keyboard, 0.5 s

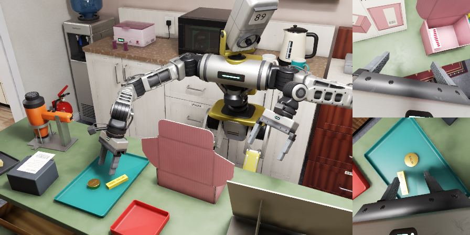R -257 704 886, -30 92 -25, -65 0 76, 65. L 285 614 856, -44 82 -36, -62 0 78, 110. Base. Camera 770, -1 50 87, 100 2 0

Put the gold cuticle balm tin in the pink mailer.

R> a16 f5 s10 e1
